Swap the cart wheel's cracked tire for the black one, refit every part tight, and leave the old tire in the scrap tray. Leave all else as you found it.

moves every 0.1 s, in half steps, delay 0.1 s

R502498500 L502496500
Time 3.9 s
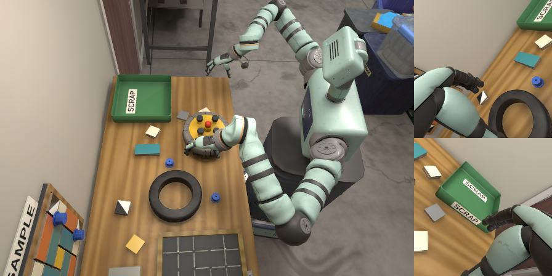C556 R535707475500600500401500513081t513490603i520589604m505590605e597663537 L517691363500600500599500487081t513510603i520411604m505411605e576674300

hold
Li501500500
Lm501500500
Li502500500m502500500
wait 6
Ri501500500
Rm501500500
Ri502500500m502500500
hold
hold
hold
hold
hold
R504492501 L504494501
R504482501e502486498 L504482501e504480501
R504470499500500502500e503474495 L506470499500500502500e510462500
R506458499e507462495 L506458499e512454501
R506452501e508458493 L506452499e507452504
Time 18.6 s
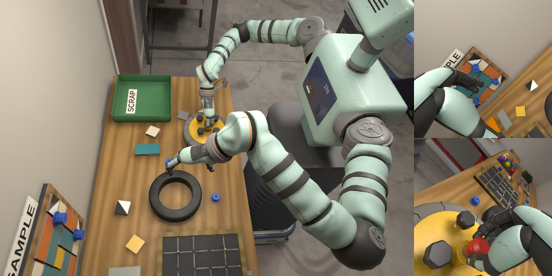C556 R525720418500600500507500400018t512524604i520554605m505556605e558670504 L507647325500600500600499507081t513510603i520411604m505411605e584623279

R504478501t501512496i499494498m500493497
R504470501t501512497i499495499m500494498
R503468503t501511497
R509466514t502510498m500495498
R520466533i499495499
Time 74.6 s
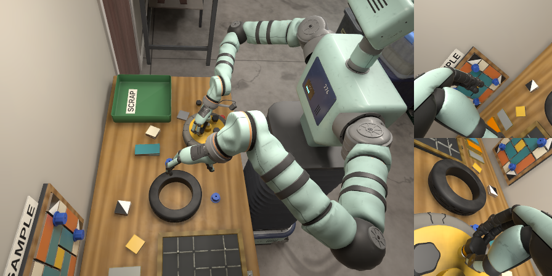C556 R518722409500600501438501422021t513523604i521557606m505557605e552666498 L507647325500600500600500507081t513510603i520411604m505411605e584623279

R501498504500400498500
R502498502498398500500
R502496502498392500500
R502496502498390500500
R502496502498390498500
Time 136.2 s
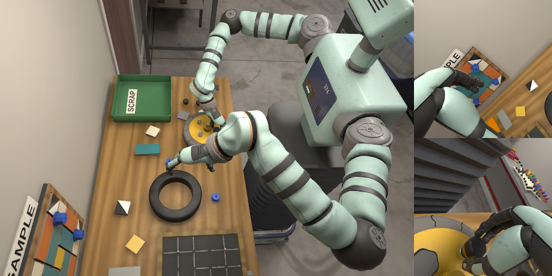C556 R533722410500600502557501418032t513517605i520561605m505561605e543649489 L507647325500600500600500507081t513510603i520411604m505411605e584623279

R504496501496570501500e499438506
R504496501498558502500e494440490
R508496500500556500500e504490509
R511498498500566498500e527572547
R503498503500582500500e540616552
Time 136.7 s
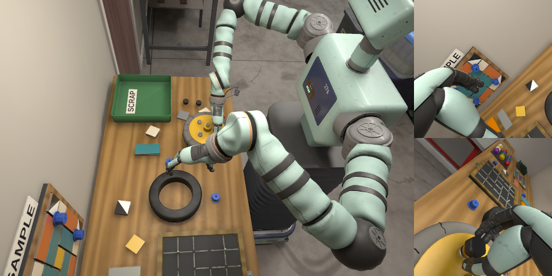C556 R534721411500600501490501401032t513517605i520561605m505561605e544638494 L507647325500600500600500507081t513510603i520411604m505411605e584623279

R497496505500594502500
R499498504499604504500
R500496500499610504500
R500496498500610502500
R502496498502610502500t500506499i500495500m500496500e493568421
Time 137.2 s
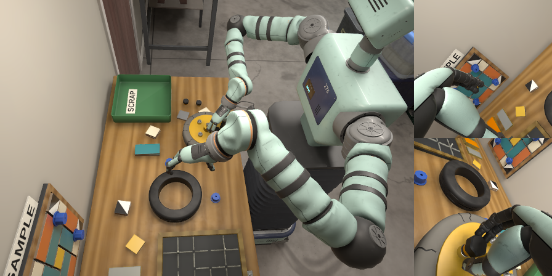C556 R534721411501600500415501447032t513517605i520561605m506561605e551664497 L507646326500600500600500507081t513510603i520411604m505411605e584623279

R502498500503610503500
R504498501502586502500t500505500i500495500m500496500
R504496499502540502500t500499500i500495500m500496500
Ri500501500m500496500
Rt500504499i499498499m500498499
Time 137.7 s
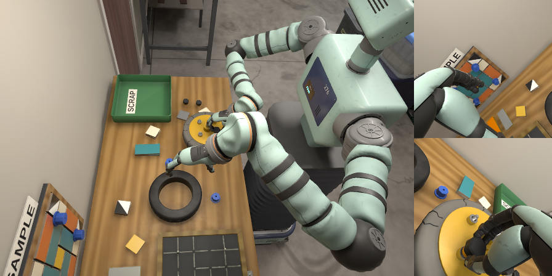C556 R534721410500600499403500525024t513520605i520557606m505557605e550678480 L507647325500600500600500507081t513510603i520411604m505411605e584623279

R503498503t501510498i499495498m500497498
Rt501512498i499494499m500496498
hold
Ri499494499m499495499
R502498502500496500500t501511497i499493498m499494498
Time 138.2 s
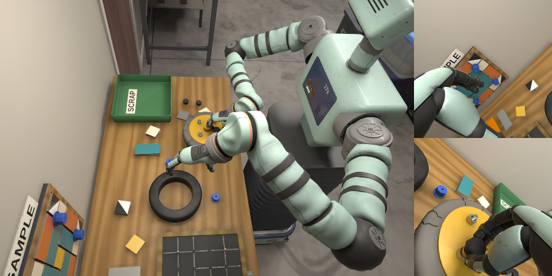C556 R534721410500600500403500525022t513522604i520557605m506557605e550678479 L507647325500600500600500507081t513510603i520411604m505411605e584623279

R502498502500460500500t501512497i499492498m500493498e501482535
R501498504500416498500t501514496i499491498m500493498
R501496504500394500500m500493498
R502496502498390500500t500515496
R502496502498388500500e504424566
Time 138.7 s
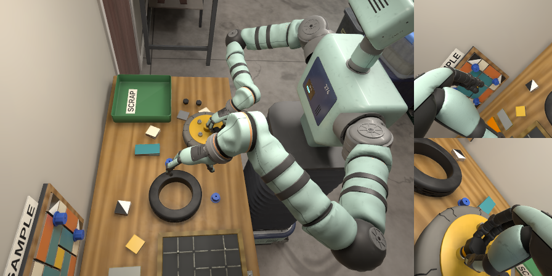C556 R534721410500600501404501473021t514522604i520556605m505556605e551670492 L507647325500600500600500507081t513510603i520411604m505411605e584623279

R502496502498390500500
R502496502498398500500
R504496501498408498500e472406488
R502496500498424500500e465402464
R500494502498448500500
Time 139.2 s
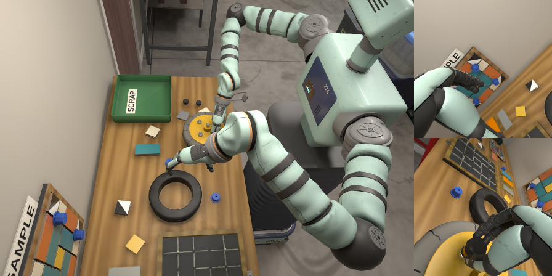C556 R534721410501600501470501405021t512523604i520556606m505556605e548648500 L507647325500600500600500507081t513510603i520411604m505411605e584623279

R500490502500468500500
R500488500
R502482502
R503474503
R504470501
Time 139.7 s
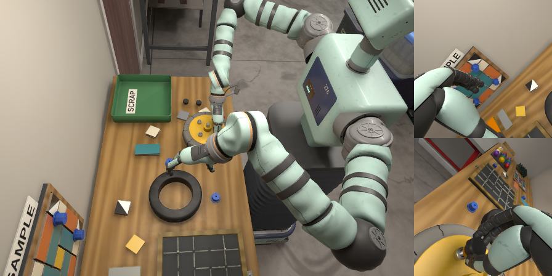C556 R533719411500600500497500400021t512523604i520556606m505556605e544637495 L507647325500600500600500507081t513510603i520411604m505411605e584623279

R502476500
R502484500
hold
hold
hold
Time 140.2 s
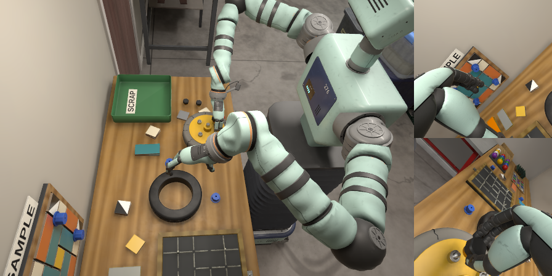C556 R533714411500600500497500400021t512523604i520556606m505556605e545633496 L507647325500600500600500507081t513510603i520411604m505411605e584623279

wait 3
R504496499
hold
R502498500
hold
Re503514507
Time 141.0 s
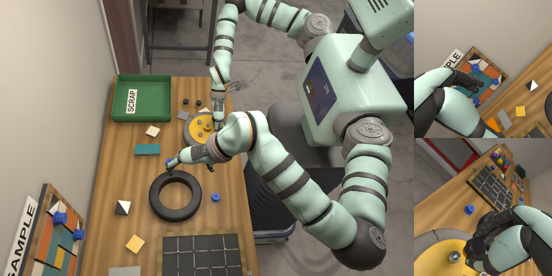C556 R534714410500600500497500400021t512523604i520556606m505556605e545633495 L507647325500600500600500507081t513510603i520411604m505411605e584623279

Re510544521
Re516568528
Re521578527
Re524580522
R504498501e527584516
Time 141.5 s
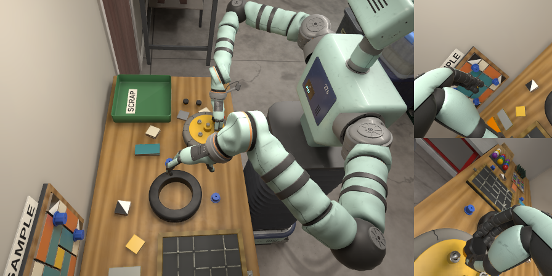C556 R534714410500600500497500400021t512523604i520556606m505556605e548646501 L507647325500600500600500507081t513510603i520411604m505411605e584623279

Re529584508
Re530584502
Re532582495
Re522554494
hold
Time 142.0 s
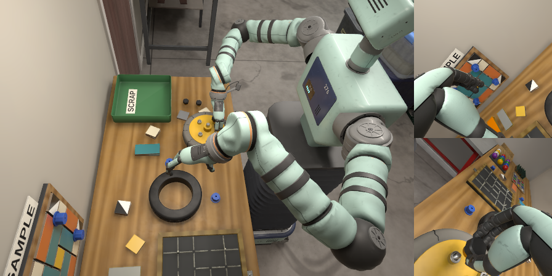C556 R534714410501600500497500400021t512523604i520556606m505556605e556669502 L507647325500600500600500507081t513510603i520411604m505411605e584623279

R502498502
hold
hold
R503484503500504500500
R506472511500510500500
R509470535500518500500t502513496
